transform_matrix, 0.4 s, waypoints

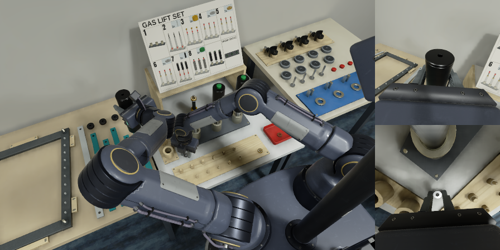R 480 170 12, 0 0 -100, -72 -69 0, 24. L 564 349 364, 88 37 -29, 39 -92 0, 50. Base. Camera -94 349 1051, 56 -19 -81, -39 -92 -5
right matrix: 0.695 -0.719 -0.001 0.480 -0.719 -0.695 0.000 0.170 -0.001 0.001 -1.000 0.012; gripper: 0.024
left matrix: 0.269 0.392 0.880 0.564 0.118 -0.920 0.374 0.349 0.956 0.003 -0.294 0.364; gripper: 0.050
base: 0.000 0.000 0.000

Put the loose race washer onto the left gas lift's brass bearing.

right matrix: 0.695 -0.719 0.000 0.479 -0.719 -0.695 0.001 0.171 -0.001 -0.001 -1.000 0.019; gripper: 0.000
left matrix: 0.267 0.392 0.880 0.564 0.116 -0.920 0.374 0.349 0.957 0.002 -0.291 0.365; gripper: 0.040
